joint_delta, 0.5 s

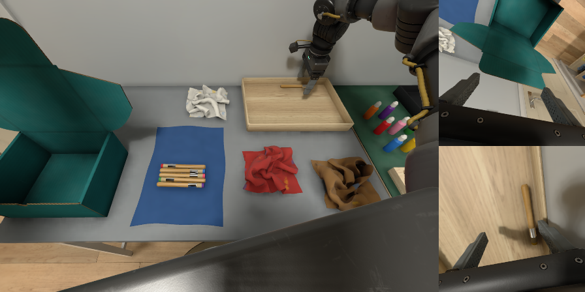R joints 107 36 -132 55 -68 27 34, 642 -491 64, 7 -2 -100, 97 -24 7, 90. L joints 168 25 -129 100 -79 41 149, 470 287 466, 40 13 -91, -3 99 13, 110. Torso joints 628. Base. Head -14 55. Camera 119 -17 513, 56 -14 -82, -24 -97 0

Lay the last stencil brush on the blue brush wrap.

R452496523468516485489500 L500499500499500500499500 B500500500
